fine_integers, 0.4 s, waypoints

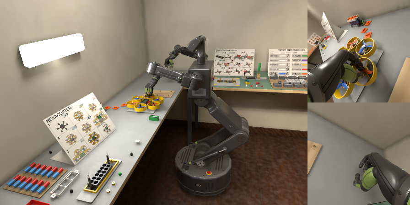R 399 -393 1009, 1 0 -100, 94 -34 1, 11, tips 17 29 106, 18 65 108, 6 44 74, -10 40 66, -21 39 59. L 464 36 882, 3 6 -100, -51 -86 -6, 16, tips 15 -31 124, 24 -62 125, 7 -62 125, -10 -40 66, -21 -39 60. Base. Camera -224 1731 1590, 33 -86 -39, -94 -33 -8
39899,-39273,100934,25692,18018,162,1058,1744,2887,10645,1766,6504,10777,581,4385,7382,-966,3998,6599,-2117,3874,5921,46387,3562,88184,-29680,8205,-228,1618,1480,-3098,12418,2354,-6246,12546,657,-6186,12499,-969,-4039,6593,-2148,-3922,5958,0,0,0

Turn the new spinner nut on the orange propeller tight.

39911,-39353,100897,25700,18017,172,1048,1742,2870,10646,1711,6457,10763,573,4389,7319,-968,3995,6571,-2098,3870,5927,46416,3503,88154,-29658,8255,-203,974,1480,-3598,12418,2352,-5753,12548,657,-5786,12499,-974,-4048,6605,-2117,-3928,5926,4,-12,-4
